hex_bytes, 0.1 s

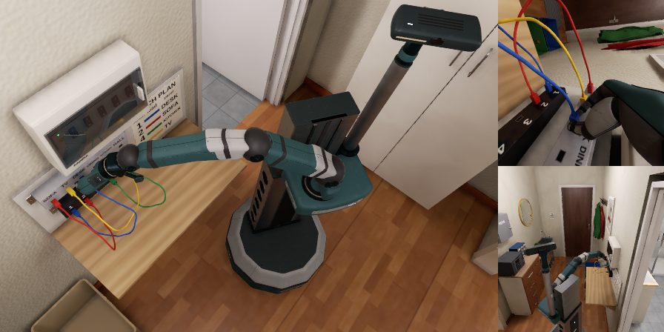R -407 1126 538, -52 72 46, -63 4 -77, 7, tips 17 31 125, 16 60 126, 7 45 62. Base. Camera 1373, 9 87 48, 99 -11 0

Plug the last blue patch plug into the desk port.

7FB7FD7EA800800800C967F27B97FA7FE83F7FA8007ED81A800800800
